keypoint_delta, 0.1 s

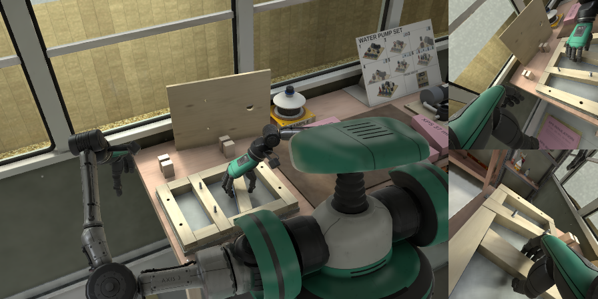R 3 920 979, 0 100 0, -98 0 -19, 47, tips 14 15 124, 21 77 125, 4 76 125, -12 77 122, -27 78 110. L -315 727 840, 0 100 -4, -11 -4 -99, 80, tips 15 1 125, 21 -94 125, 4 -94 126, -13 -95 121, -28 -95 107. Base. Camera 950, -3 60 80, 100 6 0

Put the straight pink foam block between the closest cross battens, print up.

R500493500496500498505500500t501501500i500499500r500500500l500500500 L500500500500500496501500505t500501500i500500500m500500500l500499500 B500500500
